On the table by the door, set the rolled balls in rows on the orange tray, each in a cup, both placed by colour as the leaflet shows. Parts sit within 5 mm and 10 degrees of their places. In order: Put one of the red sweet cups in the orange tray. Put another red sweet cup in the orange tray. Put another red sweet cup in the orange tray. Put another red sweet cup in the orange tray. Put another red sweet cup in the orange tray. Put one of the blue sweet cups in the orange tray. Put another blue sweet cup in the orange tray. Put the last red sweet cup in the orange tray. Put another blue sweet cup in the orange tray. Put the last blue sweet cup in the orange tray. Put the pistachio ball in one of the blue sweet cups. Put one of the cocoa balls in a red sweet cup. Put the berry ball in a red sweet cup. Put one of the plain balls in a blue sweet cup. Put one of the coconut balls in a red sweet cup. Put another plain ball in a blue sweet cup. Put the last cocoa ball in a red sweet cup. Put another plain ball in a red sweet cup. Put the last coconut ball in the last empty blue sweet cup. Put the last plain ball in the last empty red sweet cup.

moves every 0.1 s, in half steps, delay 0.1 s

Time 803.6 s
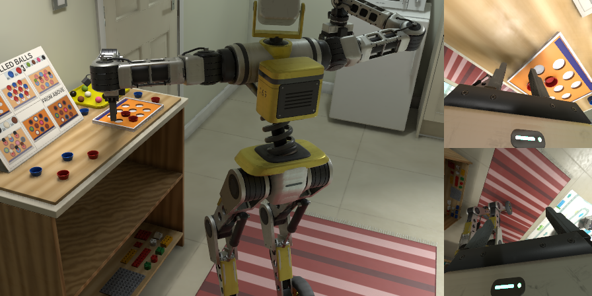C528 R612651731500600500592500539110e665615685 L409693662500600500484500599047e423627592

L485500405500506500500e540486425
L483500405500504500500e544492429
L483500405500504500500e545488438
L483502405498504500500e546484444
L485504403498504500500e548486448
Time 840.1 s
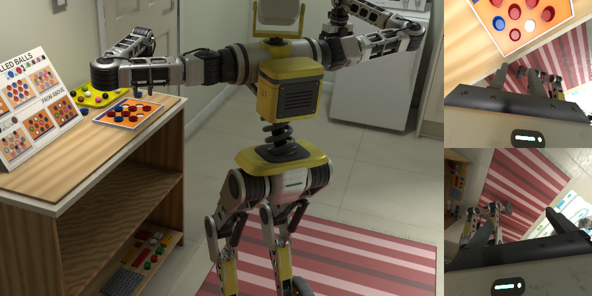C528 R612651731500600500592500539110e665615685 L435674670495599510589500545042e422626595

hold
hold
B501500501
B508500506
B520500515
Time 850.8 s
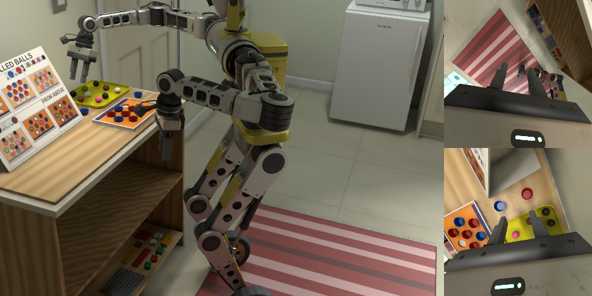C528 R363680712481593470416500554047e437625764 L465674565491600497470500595042e537626540

R442562470e461532424
R464568484e478532446
R483560494500500500500
R494540499
R498524500
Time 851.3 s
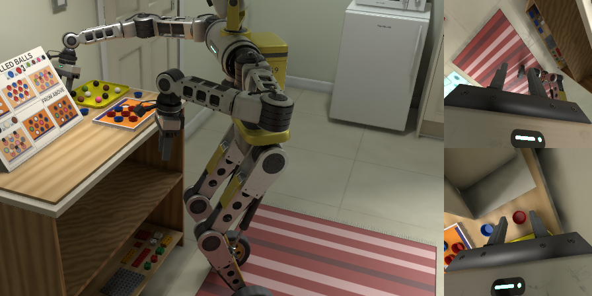C528 R350694705481593470416501554047e428633746 L465674565491600497470500595042e537626540

R500510500
hold
hold
hold
R500516500
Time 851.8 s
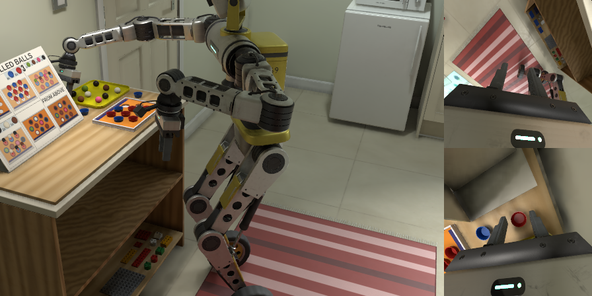C528 R350698705481593470416500554047e428634745 L465674565491600497470500595042e537626540

R502530500
R502526498
R500512500
R500504500
hold
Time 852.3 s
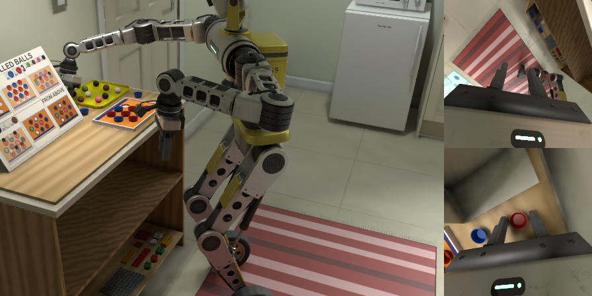C528 R350703705481593470416500554047e428637744 L465674565491600497470500595042e537626540

R500500498500500500486
hold
hold
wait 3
R500486500500498500500
R504468502500496500500
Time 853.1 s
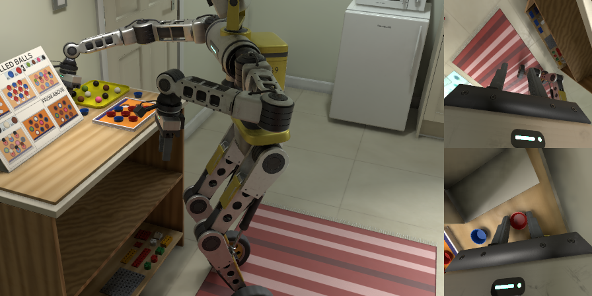C528 R350703705481593470416500554035e428637744 L465674565491600497470500595042e537626540

R523454505500492500500
R547452509500488500500
R574464512500488500500
R594484513498488500500e548478589
R604496514498486500500
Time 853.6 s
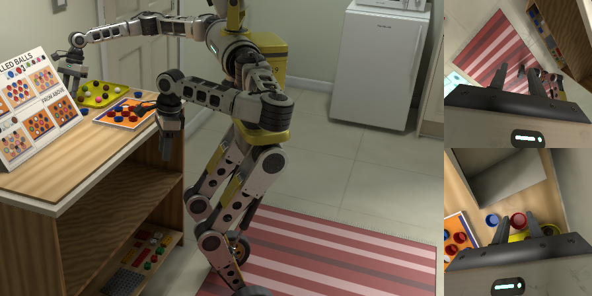C528 R360692707483593469412500547035e433632757 L465674565491600497470500595042e537626540

R606500514500486498500
R606500516500488498500
R606502516500488498500
R606502516500486498500
R602504515500486498500
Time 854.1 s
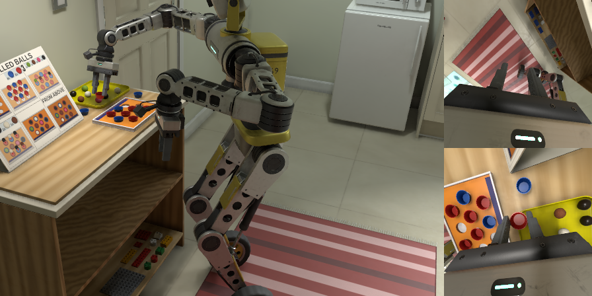C528 R389691711486593466407499536035e449629777 L465674565491600497470500595042e537626540

R588510512500486498500
R567518508500488498500
R539522506500492498500
R514520502
R504512500
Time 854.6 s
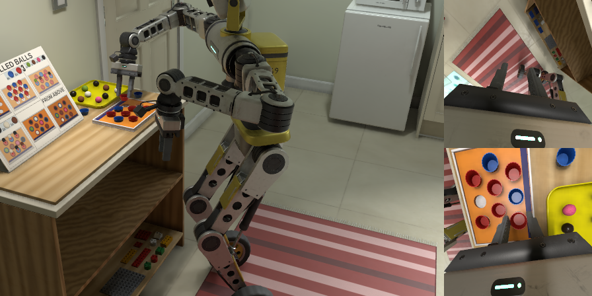C528 R410694714491593465403500526035e462629786 L465674565491600497470500595042e537626540

hold
hold
R500516500
R500532498
R500528498
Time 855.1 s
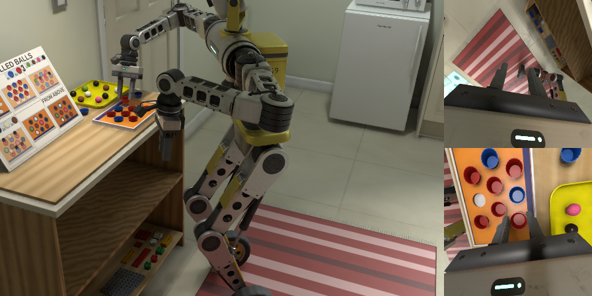C528 R410697714491593465403500525035e462630786 L465674565491600497470500595042e537626540

R500518500
hold
hold
hold
R500500502500500500508
